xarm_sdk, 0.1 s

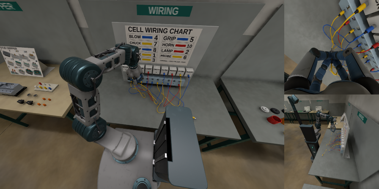R 61 -443 219, -3 -16 -99, -99 -14 5, 4, tips 0 -8 154, 9 0 154, 0 15 155, -14 0 155. Base. Head -83 52. Camera -51 88 735, 7 -62 -78, -99 -12 0
arm.set_servo_cartesian([61.2, -442.8, 218.9, 176.8, -9.0, -81.4])
arm.set_gripper_position(24)
arm.move_thumb(0.0, -8.4, 153.8)
arm.move_index(8.9, 0.0, 153.5)
arm.move_middle(0.0, 15.1, 155.4)
arm.move_ring(-14.4, 0.0, 155.5)
base.move(0.0, 0.0, 0.0)
head.move(-83.1, 51.7)

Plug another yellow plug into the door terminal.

arm.set_servo_cartesian([103.6, -467.9, 220.0, 181.0, -16.1, -97.6])
arm.set_gripper_position(0)
arm.move_thumb(0.0, 7.0, 143.5)
arm.move_index(-15.9, 0.0, 135.3)
arm.move_middle(0.0, -14.2, 135.3)
arm.move_ring(15.0, 0.0, 134.7)
base.move(-0.1, 0.0, 0.0)
